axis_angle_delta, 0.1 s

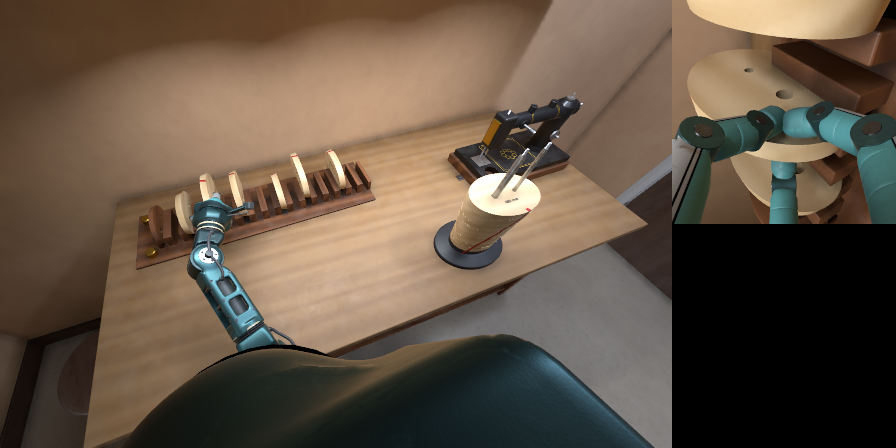R 691 -51 97, 81 -14 -57, -40 57 -72, 10, tips 0 -7 151, 6 4 147, -22 13 153. Base. Head -36 54. Camera 90 -43 695, 48 -35 -81, -59 -81 0

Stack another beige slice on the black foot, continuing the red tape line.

position: 0.0 0.0 0.0; rotation: -0.26 -0.32 0.91 0.3; gripper: 1.1; thumb: 0.0 2.0 -1.3; index: -1.6 -0.9 -1.2; middle: 3.1 -1.8 -1.9
base: 0.0 0.0 0.0
